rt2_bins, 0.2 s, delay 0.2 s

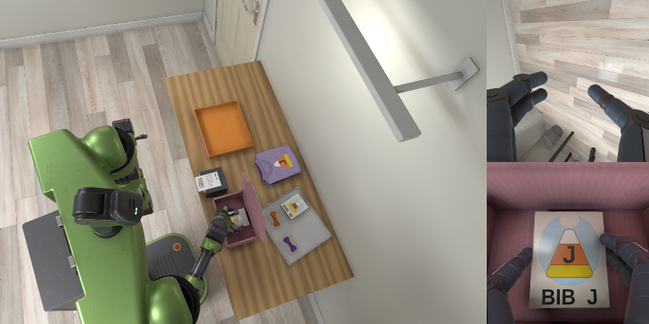R 454 31 825, 60 -8 -80, -6 -100 5, 81, tips 0 -50 146, 12 46 147, -12 51 147. L 149 617 876, 11 56 -82, -17 -80 -57, 50, tips 0 34 145, 12 -33 147, -12 -33 147. Base. Camera 149 -254 2368, 28 32 -91, 89 -45 12

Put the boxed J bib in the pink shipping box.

0 128 128 128 128 128 128 77 128 126 128 128 130 128 128 130 128 128 128 128 128 128 128 154 128 128 128 128 128 128 128 128 128 128 128 128
